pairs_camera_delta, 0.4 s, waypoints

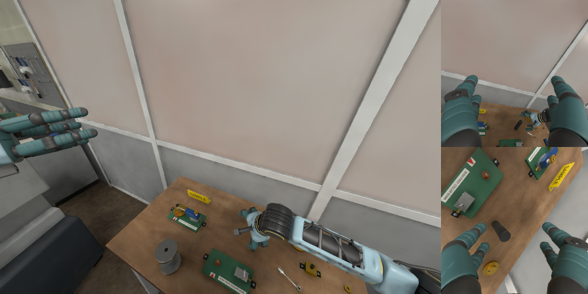R 109 304 550, -15 54 83, -24 -83 50, 88, tips 19 -52 131, 19 52 131, -19 52 131, -19 -52 131. L -279 -35 291, 63 -33 71, 73 -7 -68, 112, tips 19 66 131, 19 -66 131, -19 -66 131, -19 66 131. Base. Camera 737, 0 -86 -50

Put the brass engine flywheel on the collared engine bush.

R: position x=+80 y=-14 z=+4 rotation rx=+4.8 ry=-14.9 rz=-32.7 grip=-1 thumb thumb_x=+0 thumb_y=-1 thumb_z=+0 index index_x=+0 index_y=+0 index_z=+0 middle middle_x=+0 middle_y=+0 middle_z=+0 ring ring_x=+0 ring_y=+0 ring_z=+0 | L: rotation rx=+0.0 ry=-0.1 rz=+0.1 | base forward=+0 left=+0 turn_left=+0.0
